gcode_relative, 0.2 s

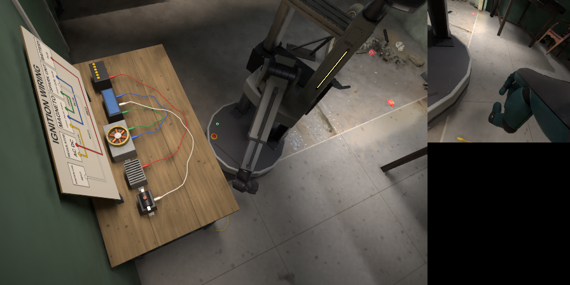R 365 242 433, -12 -19 -97, -65 76 -7, 4, tips 17 32 104, 18 65 104, 6 36 87, -9 31 78, -18 32 70. Base. Camera 977 204 2019, -38 -18 -91, -66 74 14

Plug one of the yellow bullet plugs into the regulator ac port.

G91 G1 X-0.4 Y-0.6 Z-18.0 A0.0 B0.0 C0.0 S3.6
